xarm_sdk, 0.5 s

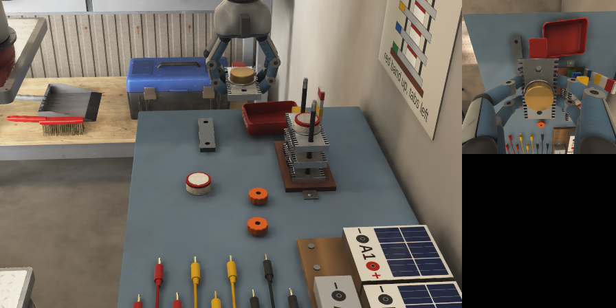R 724 -113 979, 1 0 -100, 100 1 1, 49, tips 19 -32 146, 18 33 146, -18 33 146, -18 -33 146. Camera 630 -1082 1455, 7 84 -54, 100 -7 1
arm.set_servo_cartesian([724.1, -113.2, 978.6, 179.3, 0.2, 90.3])
arm.set_gripper_position(332)
arm.move_thumb(19.0, -32.3, 146.0)
arm.move_index(18.4, 32.9, 145.9)
arm.move_middle(-18.4, 32.8, 146.0)
arm.move_ring(-18.4, -32.6, 146.1)

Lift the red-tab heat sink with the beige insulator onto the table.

arm.set_servo_cartesian([664.9, -69.8, 897.1, 179.7, 0.0, 89.8])
arm.set_gripper_position(233)
arm.move_thumb(18.8, -4.4, 136.2)
arm.move_index(18.4, -7.2, 130.1)
arm.move_middle(-18.4, -7.3, 130.1)
arm.move_ring(-18.4, 7.0, 130.1)
